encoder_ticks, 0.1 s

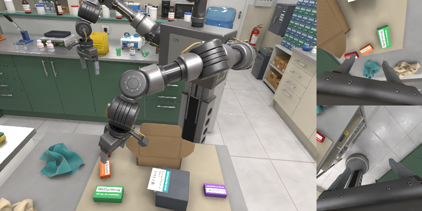R joints -34 136 32 118 -62 27 150, 449 -389 276, 0 0 -100, 0 -100 0, 110. L joints 104 4 -128 52 -49 42 -112, 694 89 182, 4 -30 -95, 99 11 1, 78. Torso joints 792. Camera 960 484 682, -66 -51 -55, -63 77 4
1661,3592,2416,3386,1344,2352,3760,110,3236,2095,596,2637,1493,2523,771,78,792

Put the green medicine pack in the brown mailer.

1660,3592,2416,3386,1344,2352,3760,110,3162,2129,652,2604,1513,2418,886,78,792
